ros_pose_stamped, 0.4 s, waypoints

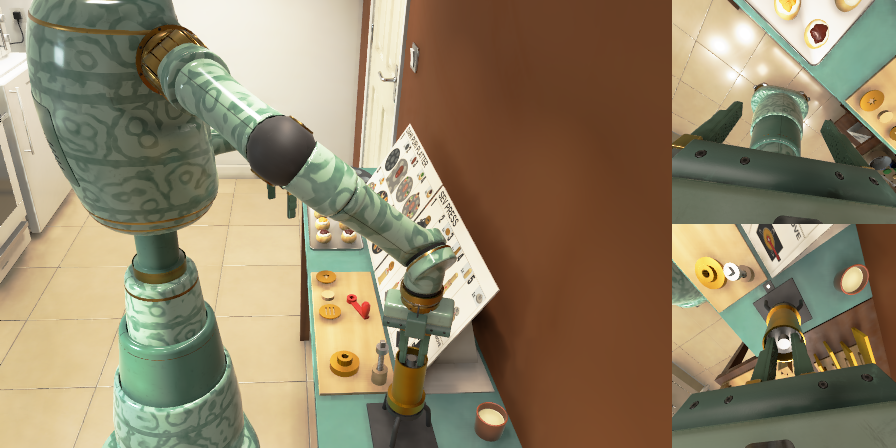R 269 -636 186, 0 0 -100, 72 -70 0, 20. L 346 35 142, 0 0 -100, 0 -100 0, 110. Base. Camera -252 -1186 881, 46 73 -51, 86 -51 4
right_pose: {position: {x: 0.2689, y: -0.6362, z: 0.1860}, orientation: {x: 0.922, y: 0.388, z: 0.000, w: 0.003}}
right_gripper: {position: 0.0202}
left_pose: {position: {x: 0.3464, y: 0.0353, z: 0.1421}, orientation: {x: -1.000, y: 0.000, z: 0.000, w: 0.000}}
left_gripper: {position: 0.1100}
base: {forward: 0.0000, left: 0.0000, turn_left: 0.000}

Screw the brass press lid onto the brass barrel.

right_pose: {position: {x: 0.2667, y: -0.6106, z: 0.2157}, orientation: {x: 0.903, y: 0.430, z: 0.000, w: 0.003}}
right_gripper: {position: 0.0719}
left_pose: {position: {x: 0.3464, y: 0.0354, z: 0.1424}, orientation: {x: -1.000, y: 0.000, z: 0.000, w: 0.000}}
base: {forward: -0.0001, left: 0.0001, turn_left: 0.000}
